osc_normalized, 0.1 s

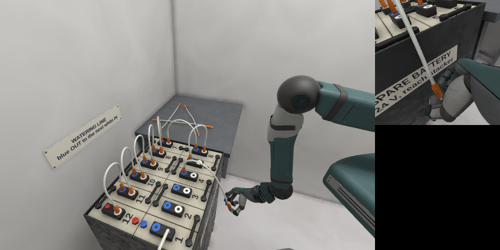R 241 414 773, -31 65 -69, 95 14 -29, 16, tips 17 25 107, 17 68 108, 6 44 74. Base. Camera -173 637 1479, 83 -11 -54, -13 -99 -1

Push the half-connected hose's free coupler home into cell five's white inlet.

[0.000, 0.000, 0.000, 0.000, 0.000, 0.000, 0.82, 0.000, 0.000, 0.000, 0.000, 0.000, 0.000, 0.000, 0.000, 0.000, 0.000, 0.000, 0.000]
